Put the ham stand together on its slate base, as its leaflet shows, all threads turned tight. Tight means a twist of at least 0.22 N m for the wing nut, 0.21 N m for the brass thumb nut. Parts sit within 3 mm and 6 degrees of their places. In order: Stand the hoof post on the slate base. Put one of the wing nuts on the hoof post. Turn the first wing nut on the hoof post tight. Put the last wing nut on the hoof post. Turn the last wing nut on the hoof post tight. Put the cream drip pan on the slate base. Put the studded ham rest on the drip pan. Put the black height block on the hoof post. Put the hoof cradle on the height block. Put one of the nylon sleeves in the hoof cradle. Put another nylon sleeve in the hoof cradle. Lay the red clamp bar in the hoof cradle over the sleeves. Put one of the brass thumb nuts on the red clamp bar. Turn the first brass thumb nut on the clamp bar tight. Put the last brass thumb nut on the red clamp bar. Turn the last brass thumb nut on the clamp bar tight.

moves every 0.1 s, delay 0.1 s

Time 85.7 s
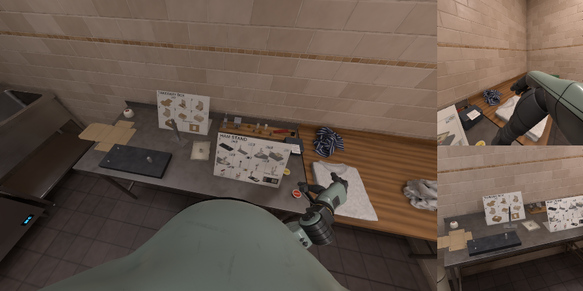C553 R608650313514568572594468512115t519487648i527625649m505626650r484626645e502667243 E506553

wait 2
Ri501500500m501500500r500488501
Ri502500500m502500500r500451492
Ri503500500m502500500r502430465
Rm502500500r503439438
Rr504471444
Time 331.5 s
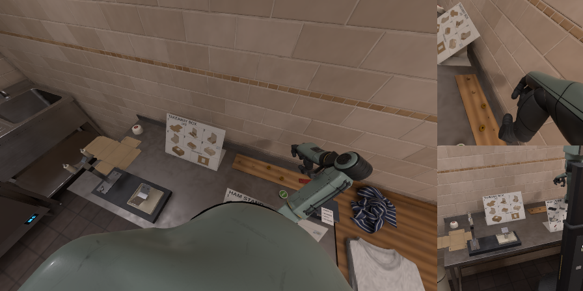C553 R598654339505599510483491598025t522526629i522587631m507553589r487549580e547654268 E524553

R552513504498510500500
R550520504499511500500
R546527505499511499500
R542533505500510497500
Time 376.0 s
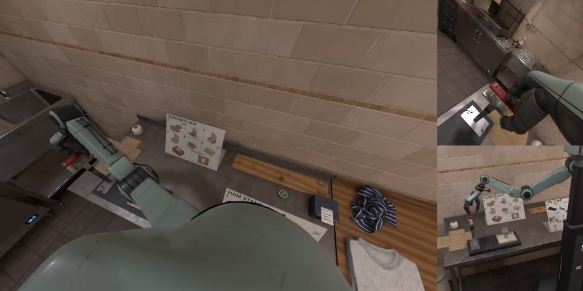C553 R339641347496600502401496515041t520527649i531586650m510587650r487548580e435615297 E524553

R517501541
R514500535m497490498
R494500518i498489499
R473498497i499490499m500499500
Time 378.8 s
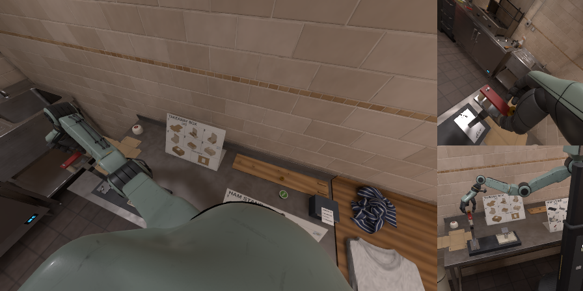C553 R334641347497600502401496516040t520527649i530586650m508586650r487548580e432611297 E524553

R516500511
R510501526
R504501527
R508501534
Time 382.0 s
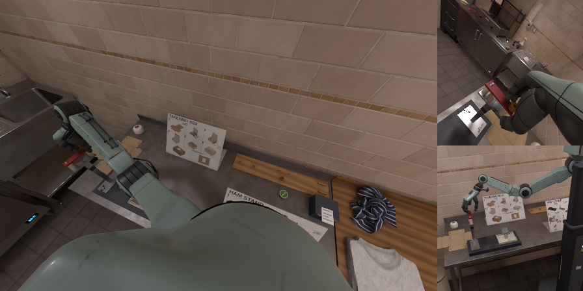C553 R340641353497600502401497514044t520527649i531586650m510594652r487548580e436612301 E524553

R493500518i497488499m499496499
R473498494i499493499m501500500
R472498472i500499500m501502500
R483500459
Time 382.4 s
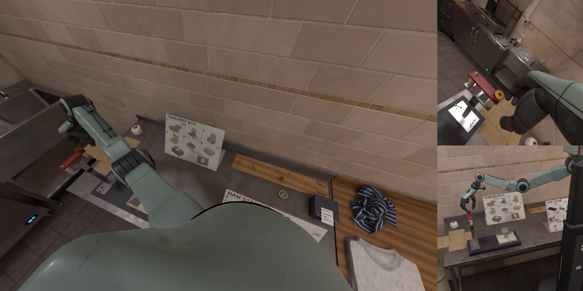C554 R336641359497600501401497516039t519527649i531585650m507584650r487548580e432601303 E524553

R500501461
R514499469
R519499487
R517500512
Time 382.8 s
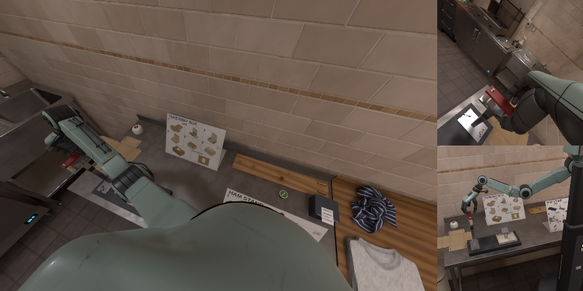C553 R335641344497600503401496516040t520527649i531585650m508586650r487548580e433614295 E524553

R510500526
R503501527
R507501535
R516501547
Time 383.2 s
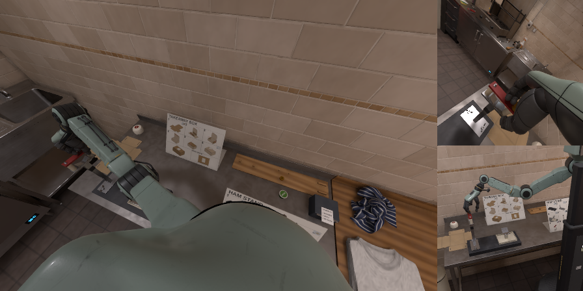C553 R339641349497600501401497514039t519527649i531585650m511584649r487548580e435614300 E524553

R510502546
R489503531m496501501
R473503511m496503502
R474504488i500502500m495506502
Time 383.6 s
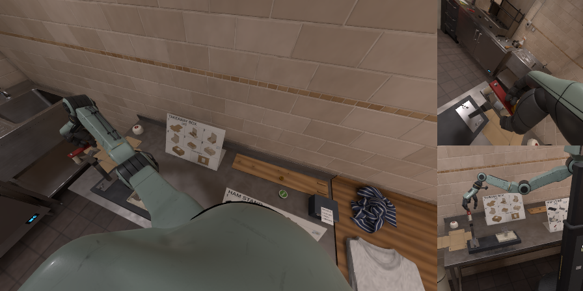C553 R339640358496600500401496513036t519527649i531584650m511581648r487548580e433605305 E524553

R484503462m498500500
R500498458m500499500
R513496464
R518499484m501499500
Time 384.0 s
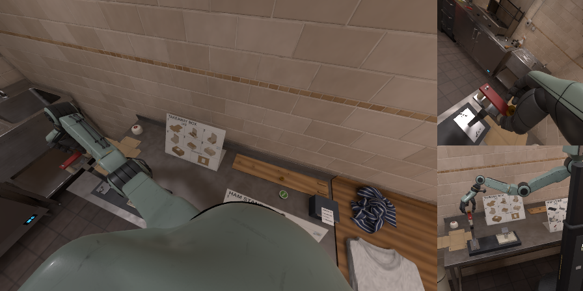C553 R334641347497600502401497516040t520527649i531586650m507587650r487548580e433610297 E524553

R515502512
R509502529
R504501528
R508500535
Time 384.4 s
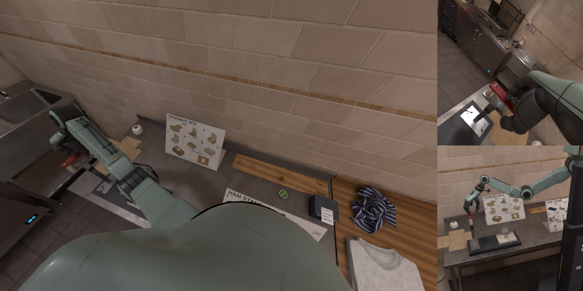C553 R339641346496600502401496515039t519527649i531586650m510585650r487548580e435615297 E524553

R517500547m498502500
R509501546m497503500
R486502529
R475503508m496504501
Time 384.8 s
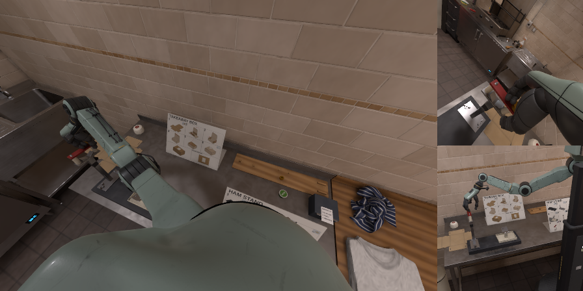C553 R342640358497600501401497513038t519527649i531585650m512583649r487548580e436609305 E524553

R481504492m496501501
R490501482m499499500
R496498483
R499498490m501499500
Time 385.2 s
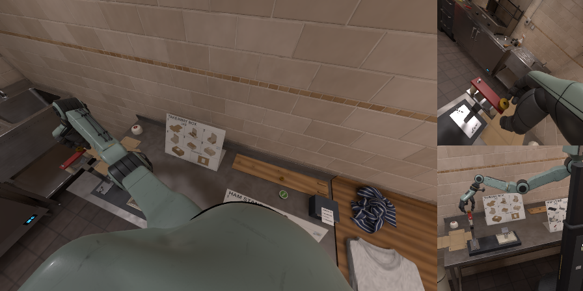C553 R335642354497600501401497515040t519527649i531586650m507587650r487548580e433604301 E524553

R499500497
hold
R499501502
hold
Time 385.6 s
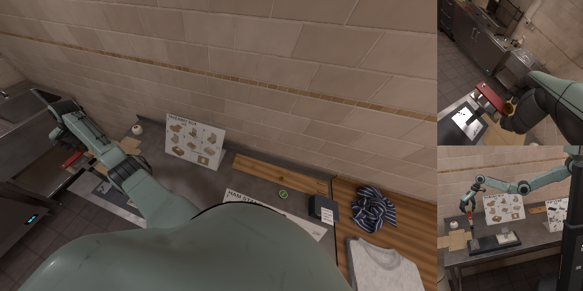C553 R333641352497600502401497516040t519527649i531586650m508586650r487548580e432606299 E524553

R502498500
hold
R502499501
hold
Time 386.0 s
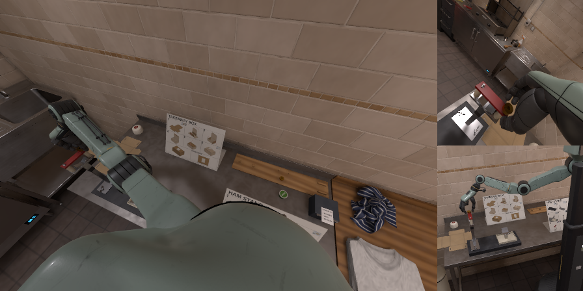C553 R334641353497600502401497516040t519527649i531586650m508586650r487548580e431606300 E524553

hold
hold
hold
R499499499499500501500t500503500i500497500m500496500
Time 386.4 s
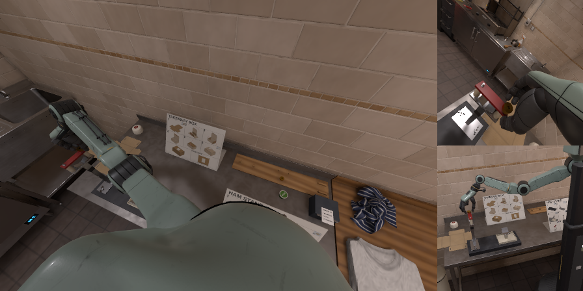C553 R334641353497600502401497516040t519527649i531586650m508586650r487548580e432606300 E524553

R498500499t500505500i500495500m500495500
Rt500505500m500494500
Rt500505500i500495500m500494500
R500500499t500504500i500495500m500494500
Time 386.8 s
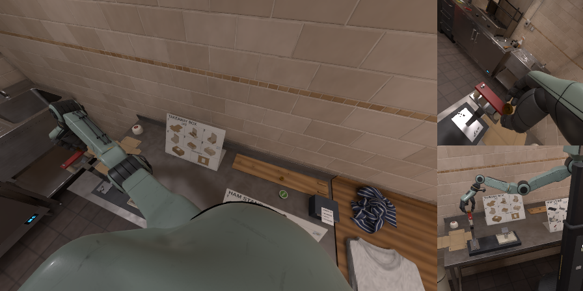C553 R333641352496600501401496516031t520531649i531582650m508581650r487548580e432606300 E524553

Rt500504500i500495500m500494500
Rt500504500i500495500m500494500
Rt500499500i500495500m500499500
Rt500499500i500495500
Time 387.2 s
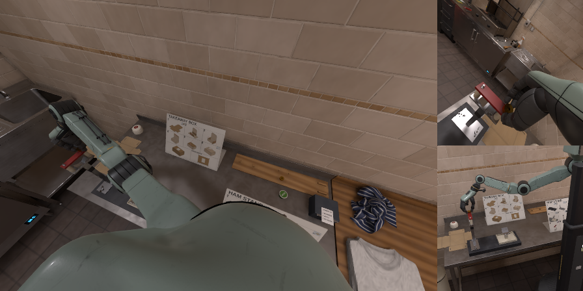C553 R333641352496600501401496516022t520534649i531576650m508575651r487548580e432606300 E524553

Ri500495500
Ri500495500
Rt500508498i499498499m500496498
Rt501518496i499495498m500492497r500500497
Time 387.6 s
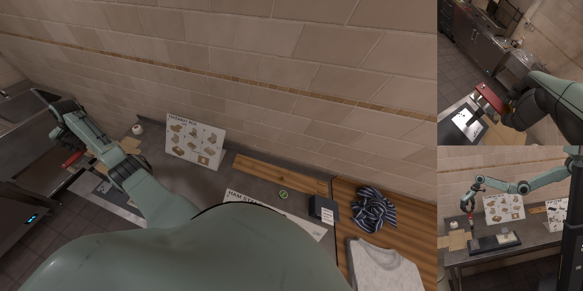C553 R333641352496600501401496516021t520533649i531571650m508575650r487548580e432606300 E524553

Rt502519495i499494497m500492497r500500496
R500499500t502520494i499491497m499490496
Rt502522493i498489496m499488495r500500497
Rt502524492m499487495r500500497
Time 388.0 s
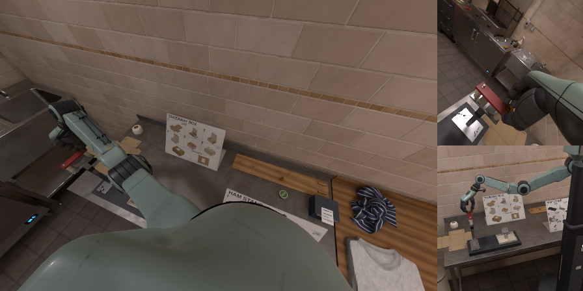C553 R333641352496600501401496516017t520537648i531571650m508575650r487549576e432606300 E524553

Rt502523492r500500497
Ri498489496r500500497
Rr500501497
hold
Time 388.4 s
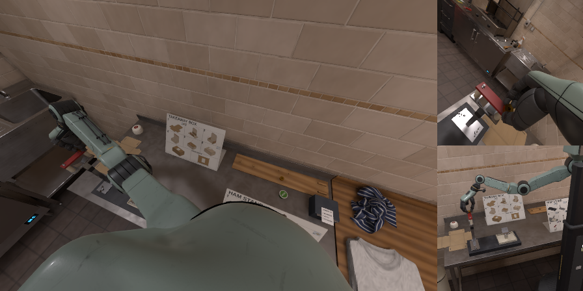C553 R333641352496600501401496516017t520537648i531571650m508575650r487549572e432606300 E524553

R501499500r500501497
hold
hold
Rm499487494r500502498
hold
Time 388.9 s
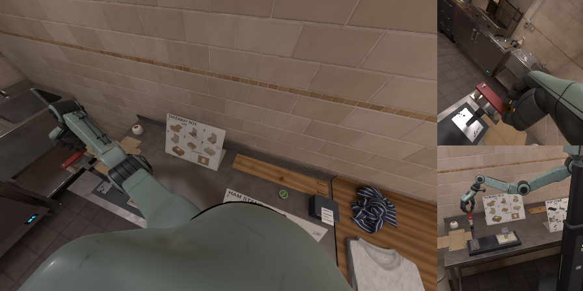C553 R333641352496600501401496516016t520537648i531571650m508575650r487550569e432606300 E524553

R501498500499504500500
R501498499499511501500
R501498499500516501500
R502499499501518500500
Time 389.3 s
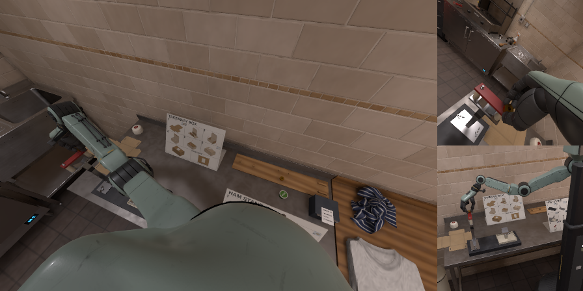C553 R334641352495600501404495527016t519537648i531571650m507574650r487552567e432608298 E524553

R502499499501518500500t504526491i497487495m500486494
R501499499500518500500t505522493i497489496m500487495
R501499500500518499500t506526491i497488495m500485494
R501499500500516499500t508529489i497486494m499484492
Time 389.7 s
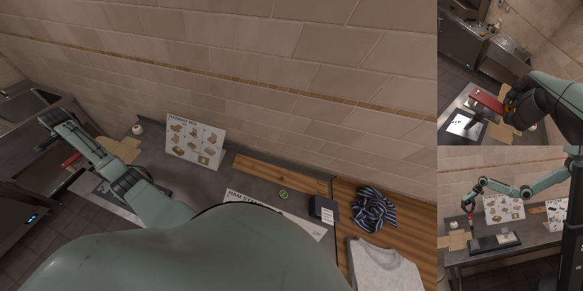C553 R334641352496600502415495552016t516537648i531570649m508575650r487552567e432614294 E524553

R501499500500514500500t510532488i497485494m499482492
R501498501501514500500t511532487
R501498501501511500500m500482492
hold
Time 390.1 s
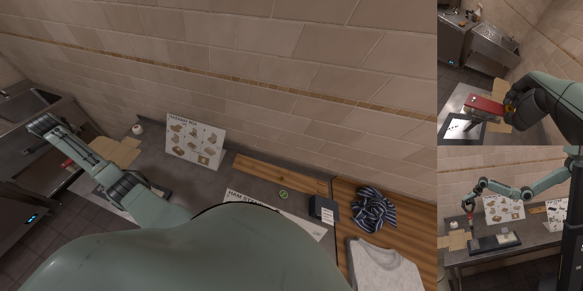C553 R334641352497600503428495569014t515538648i532569649m507574650r487552567e430615290 E524553

hold
R501498501500504500500t512532488i496485494
R501498501500508500500
R501498501500510500500
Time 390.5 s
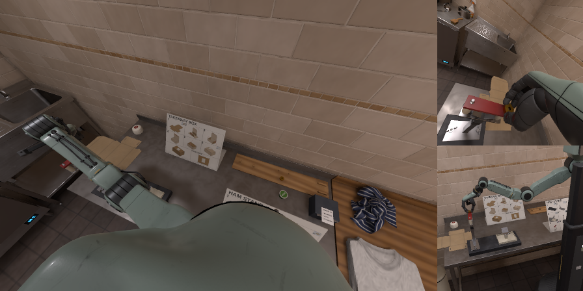C553 R334641352497600503432495573014t515538648i532569649m508574650r487552567e430615289 E524553

R501498501500510500500t513532487
R501498501500510499500
R501498501500510499500t514533487
R501498501500510500500
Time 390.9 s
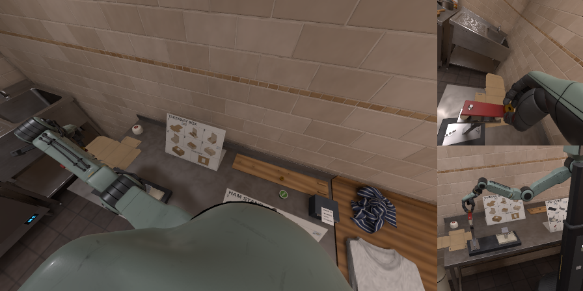C553 R334641352498600503443496582015t515538648i532569649m508574650r487552567e428613287 E524553

R501498501500509500500
R501498501500506500500t515533487m498481491
hold
hold
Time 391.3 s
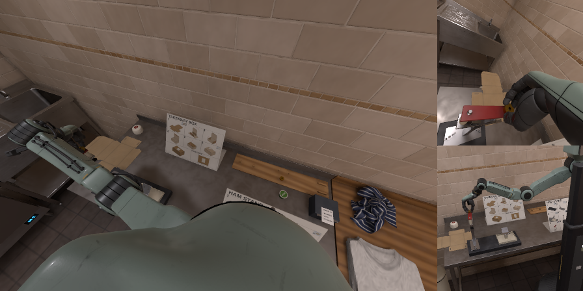C553 R334641352498600504451496587014t515538648i532569649m507574650r487552567e426612286 E524553

R501500500500500500500t516533486i496485493m500482491
hold
hold
hold
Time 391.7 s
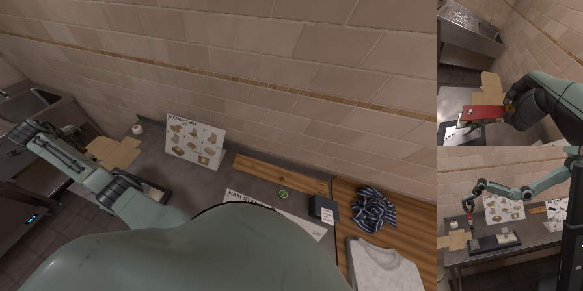C553 R334641352498600504450496587014t517538648i532569649m507574650r487552567e426612286 E524553

R500500500500500500500
hold
Rt515533487i495483493
hold
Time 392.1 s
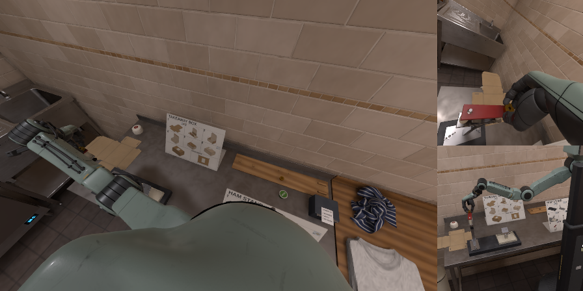C553 R334641352498600504449496586014t518538648i532569649m507574650r487552567e426612286 E524553

Rt515531488i496484493
R501499501500502500500t507515496i498492497m500491497
Rt500500499i501500500m501500500
R501498501500502500500t500499500m500501500
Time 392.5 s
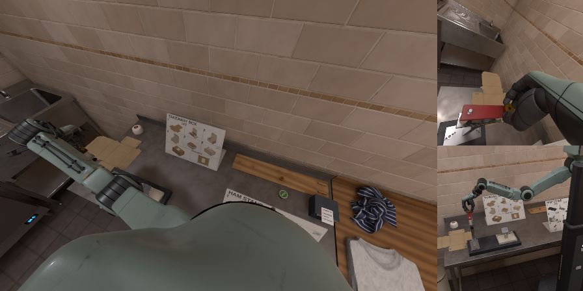C553 R334641352498600504450496586016t517537648i531570649m507574650r487552567e426612286 E524553

R501498501500502500500i500501500
Rt501500500m500501500
Rt501500500i500501500m500501500
R501500500t501497500i500506500m500505500r500499501
Rt502493500i500512500m500508500r500498506
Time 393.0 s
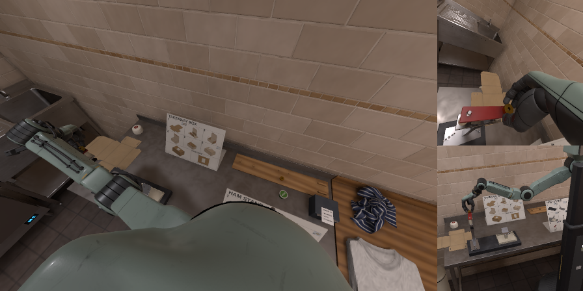C553 R334641352498600504451496587020t517534648i532572650m507576650r487552567e426611286 E524553

R501500500t502489500i499517499m501511500
Rt501489500i499514500m501511500r500499506
Rt501490500i499511500m501511499r500499506
Rt500492501i499508501m500510500r500499506
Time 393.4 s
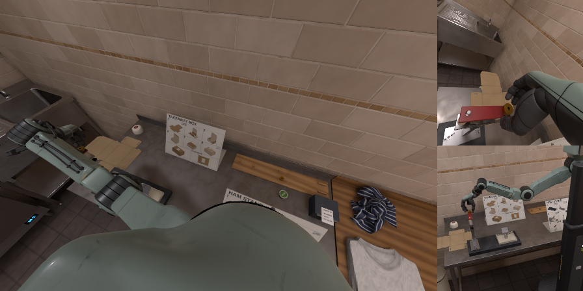C553 R334641352498600504451496587044t519524648i532588649m508587650r487550573e426612286 E524553

Rm500506500
Rt500497500
Rr500500501
hold
hold
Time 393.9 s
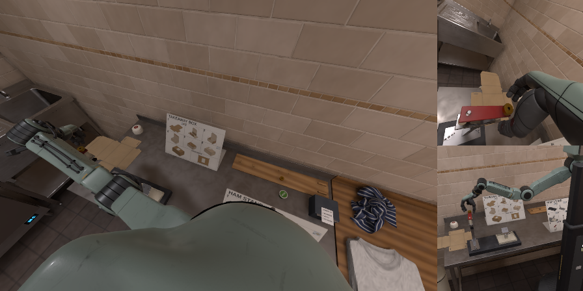C553 R334641352498600504451496587061t519516648i531596650m508596650r487549580e426612286 E524553

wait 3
R500493500
R501483500
R510481505501499500500
R525488514501497500500
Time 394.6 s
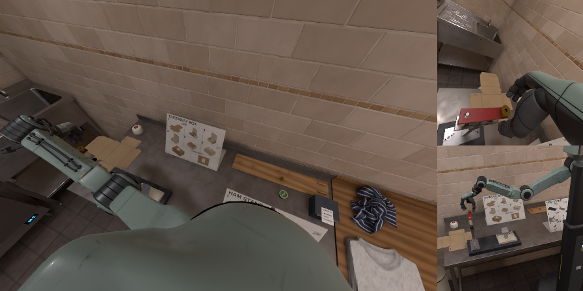C553 R335636352498600504451495587061t519516648i531596650m508596650r487549580e425610286 E524553

R538496520501496500500
R546499523502495501500
R550500522502494500500
R551500520502495500500
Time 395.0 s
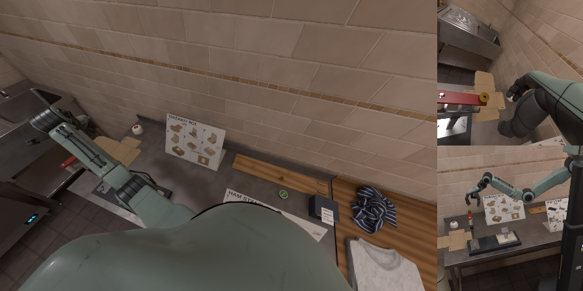C553 R352634361496600507445492583061t519516648i531596650m508596650r487549580e434620290 E524553

R552500518502495500500
R552500516502494499500
R552499516502494499500
R553499517502495499500
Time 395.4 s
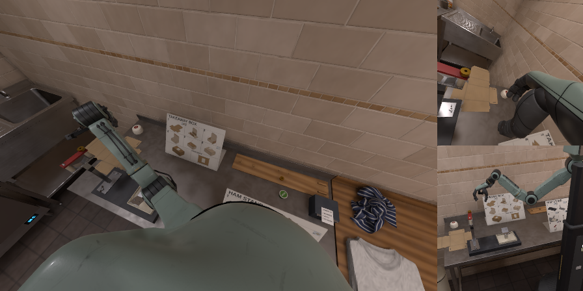C553 R374634369495599511438489578061t519516648i531596650m508596650r487549580e448631294 E524553

R553499517501495499500
R552498517501494499500
R552498517502494499500
R552498517501495499500
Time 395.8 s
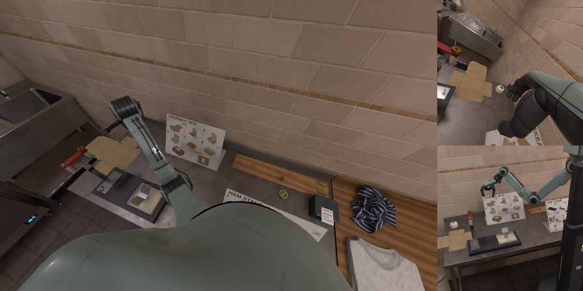C553 R397633376495599514432487572061t519516648i531596650m508596650r487549580e461637298 E524553

R552498518501495499500
R552499518501495499500
R552500517501495499500
R552500517500496499500
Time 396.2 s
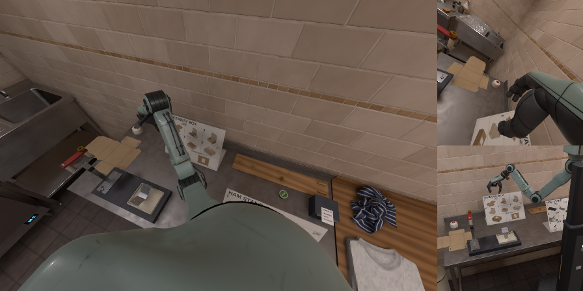C553 R420632384495599516426486566061t519516648i531596650m508596650r487549580e474640303 E524553

R552502517500496498500
R552503515500496498500
R552504514500496499500
R552504512500497499500
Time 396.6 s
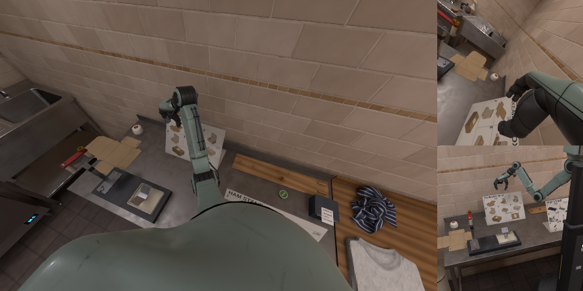C553 R444633390495599516422486561061t519516648i531596650m508596650r487549580e487641307 E524553

R553506511500497499500
R553507509500497499500
R553508508499497498500
R552510506499497498500
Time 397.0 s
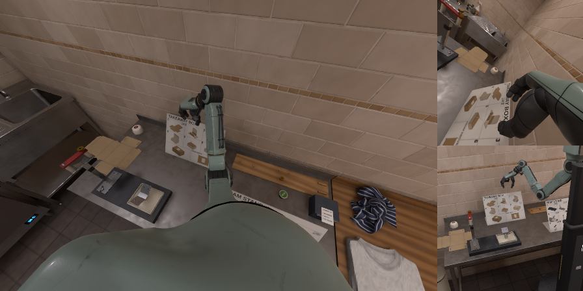C553 R467636395496599516419487557061t519516648i531596650m508596650r487549580e500641309 E524553

R552510505499498499500
R552511503499498499500
R552512502499498499500
R552514500498499499500
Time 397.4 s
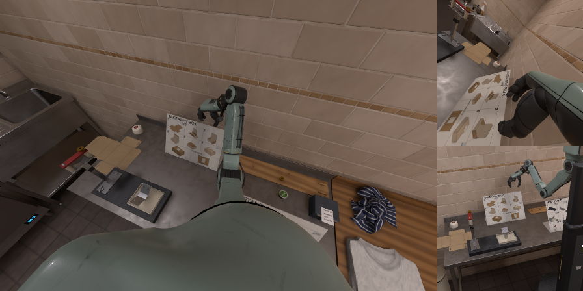C553 R490641397496599515416489553061t519516648i531596650m508596650r487549580e512641310 E524553

R552515499
R552516497498499500500
R550517495497499500500
R550518494497500499500
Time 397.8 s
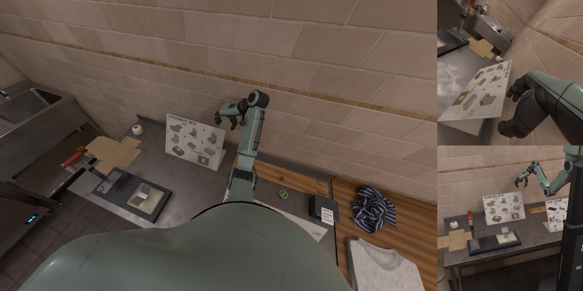C553 R514648395496599511415491552061t519516648i531596650m508596650r487549580e523640308 E524553

R549520492497501499500
R549521490497501500500
R548521487497501500500
R547522486497501500500
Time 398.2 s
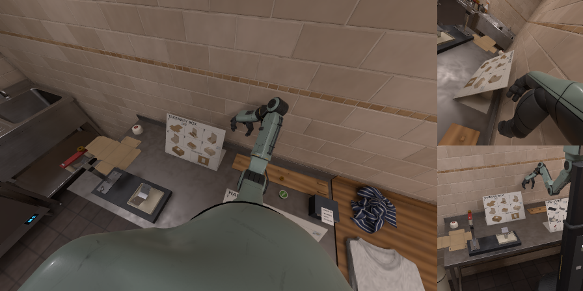C553 R536657391496600507416493553061t519516648i531596650m508596650r487549580e533639305 E524553

R546523484497502501500
R545523483497502501500
R544523481497502500500
R543524479498503500500
